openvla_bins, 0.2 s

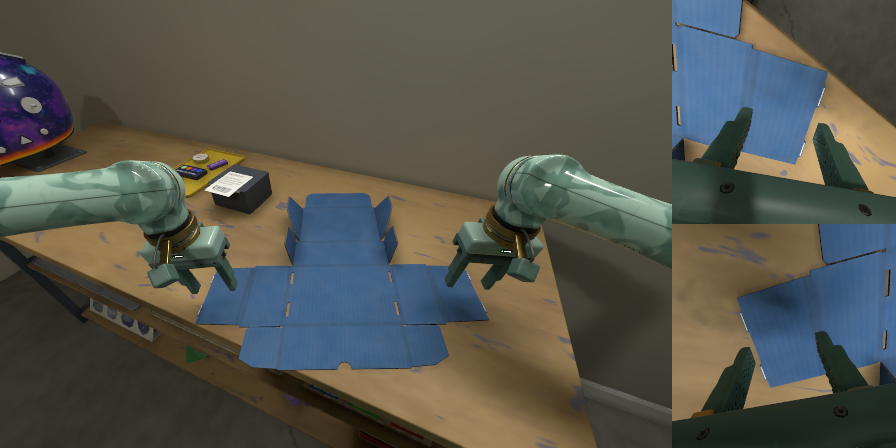R 243 103 497, -11 73 67, -99 -8 -7, 60. L -224 110 496, 12 73 67, -99 10 6, 60. Base. Head 0 40. Camera 452, 0 -76 -65

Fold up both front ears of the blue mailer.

106 138 108 128 128 128 139 151 138 108 127 128 128 140 128 128 128 128 128
